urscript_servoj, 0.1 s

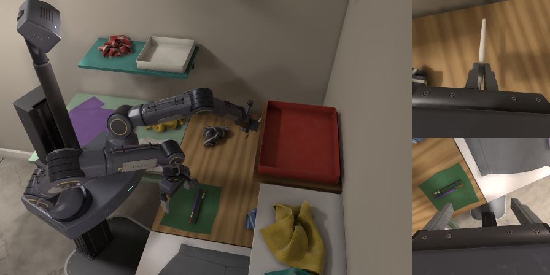R joints -19 44 28 84 -36 74 58, 444 41 1064, 0 0 -100, 0 -100 0, 110. L joints 23 62 -53 76 12 11 44, 394 724 838, 3 62 -79, 100 0 4, 10. Torso joints 569. Base. Camera 998 -572 2154, -41 59 -70, 84 55 -2
servoj([-0.3249, 0.7682, 0.4962, 1.4735, -0.6216, 1.2921, 1.0136]) # right
rq_move(0) # right
servoj([0.3935, 1.0853, -0.9259, 1.3196, 0.2178, 0.1875, 0.7752]) # left
rq_move(233) # left
set_torso([0.569])
set_base([0.000, 0.000, 0.0000])

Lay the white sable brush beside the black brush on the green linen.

servoj([0.3973, 0.9832, -0.8256, 1.4517, 0.1397, 0.0612, 0.6457]) # left
rq_move(239) # left
set_base([0.000, 0.000, -0.0002])
